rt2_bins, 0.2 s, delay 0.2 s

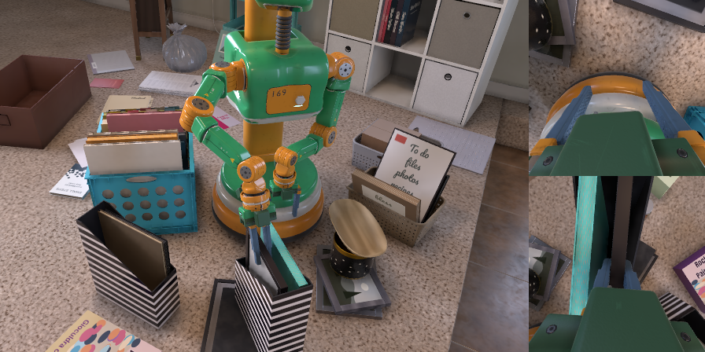R 517 -187 332, 38 4 -92, 9 -100 -1, 18. L 226 -31 183, 0 0 -100, 0 -100 0, 80. Camera 1236 -441 1159, -76 26 -60, 29 95 4

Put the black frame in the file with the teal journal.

0 128 128 128 128 128 128 151 128 128 128 128 128 128 0
